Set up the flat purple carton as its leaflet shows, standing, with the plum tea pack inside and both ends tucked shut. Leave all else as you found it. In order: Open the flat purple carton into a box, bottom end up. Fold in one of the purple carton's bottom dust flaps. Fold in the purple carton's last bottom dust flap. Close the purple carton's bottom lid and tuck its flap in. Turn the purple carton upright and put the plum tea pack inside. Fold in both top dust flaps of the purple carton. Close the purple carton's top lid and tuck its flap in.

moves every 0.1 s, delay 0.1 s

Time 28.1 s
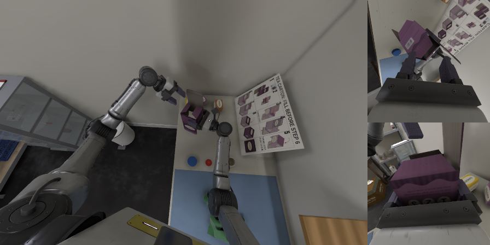C566 R512653330414505550550507586085e540654226 L495630342574565482567432530050e409630295 E520566

L494489511468492488500
L497488512467495489500
L501488513467497490500
L507488512466498491500
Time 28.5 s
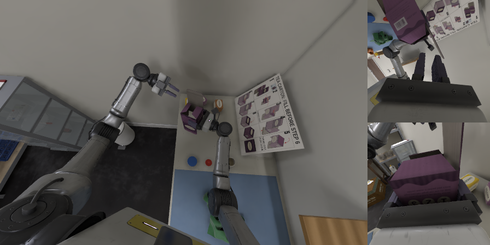C566 R512653330414505550550507586085e540654226 L492625347587537466549447569014e413631295 E520566

L510489510467500492500
L512491507468503493500
L513493505470504494500
L513495502474504495500
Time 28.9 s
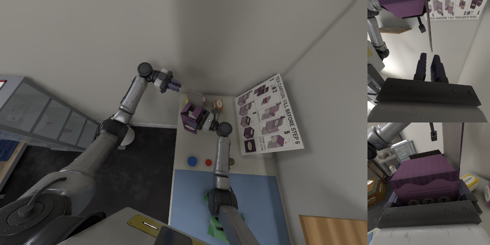C566 R512653330414505550550507586085e540654226 L497620352589502454546487588014e426631298 E520566

L511496501479505496500
L506498500488503498500
hold
hold
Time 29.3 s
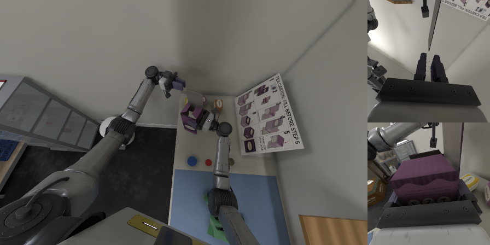C566 R512653330414505550550507586085e540654226 L501618352586486451550507586014e431630299 E520566

L509500497498500499500
L518500493496500498500
L521499491
L517498491500500500492
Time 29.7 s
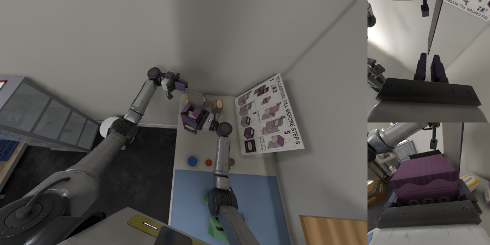C566 R512653330414505550550507586085e540654226 L506618350586482452550509586014e434632297 E520566

L509498495500500500500
hold
hold
hold
